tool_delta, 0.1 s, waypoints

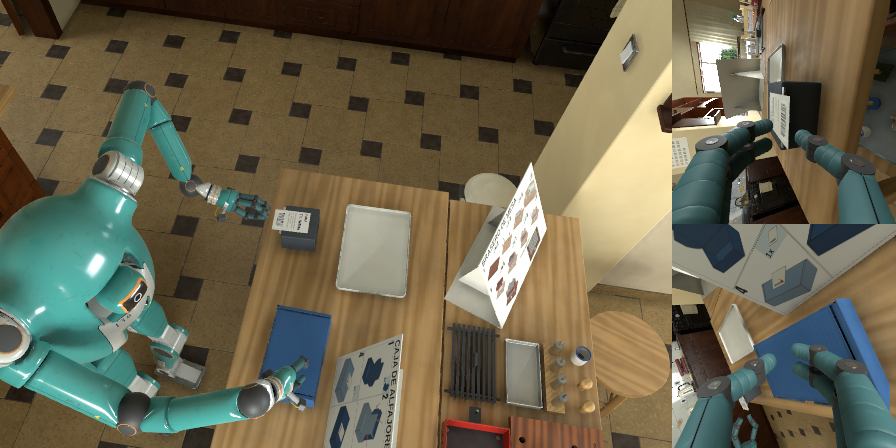R -22 1415 446, 41 74 52, -46 67 -58, 16, tips 0 -17 145, 12 16 147, -12 16 146. L -161 1482 971, 92 33 -18, -33 94 6, 24, tips 0 21 145, 12 -20 146, -12 -20 146. Base. Camera 2356, 4 84 53, 100 -5 0

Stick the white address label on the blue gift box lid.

R500500500500500500501t500500500i500500500m500500500 L498507517500500499495t500498500i500502500m500502499 B500500500
